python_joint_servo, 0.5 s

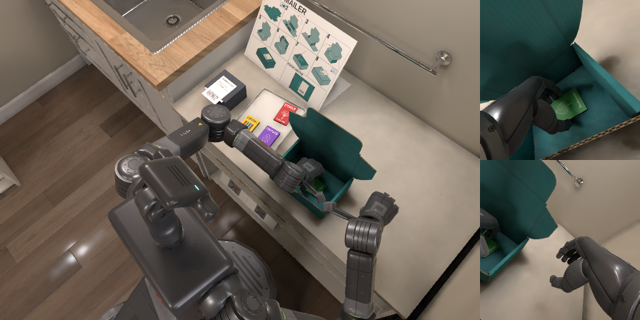R joints 45 39 -17 124 43 -95 25, 500 -227 954, 17 4 -98, 96 22 18, 40, tips 15 19 124, 21 75 126, 3 74 125, -13 75 121, -28 77 109. L joints 73 15 -84 101 32 -94 89, 491 -15 799, 0 0 -100, -99 -13 0, 53, tips 15 -11 124, 21 -79 126, 4 -80 126, -13 -76 121, -27 -75 109. Torso joints 228. Base. Camera 65 -318 1979, 22 40 -89, 78 -63 -9
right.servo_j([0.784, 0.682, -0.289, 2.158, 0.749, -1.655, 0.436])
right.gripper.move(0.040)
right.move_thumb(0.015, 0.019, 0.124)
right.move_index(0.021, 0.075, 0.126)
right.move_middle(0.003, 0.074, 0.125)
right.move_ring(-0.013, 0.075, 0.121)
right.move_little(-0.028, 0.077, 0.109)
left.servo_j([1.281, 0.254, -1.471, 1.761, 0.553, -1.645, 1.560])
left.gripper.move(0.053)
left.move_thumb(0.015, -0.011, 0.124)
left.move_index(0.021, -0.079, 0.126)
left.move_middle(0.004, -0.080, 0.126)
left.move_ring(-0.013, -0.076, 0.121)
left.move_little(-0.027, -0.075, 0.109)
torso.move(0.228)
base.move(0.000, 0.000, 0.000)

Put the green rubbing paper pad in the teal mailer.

right.servo_j([0.785, 0.682, -0.290, 2.157, 0.748, -1.655, 0.435])
right.gripper.move(0.041)
right.move_little(-0.027, 0.077, 0.110)
left.servo_j([1.278, 0.257, -1.472, 1.763, 0.553, -1.643, 1.560])
left.gripper.move(0.056)
left.move_thumb(0.015, -0.009, 0.124)
left.move_index(0.021, -0.080, 0.126)
left.move_middle(0.004, -0.081, 0.125)
left.move_ring(-0.013, -0.077, 0.121)
left.move_little(-0.027, -0.076, 0.109)
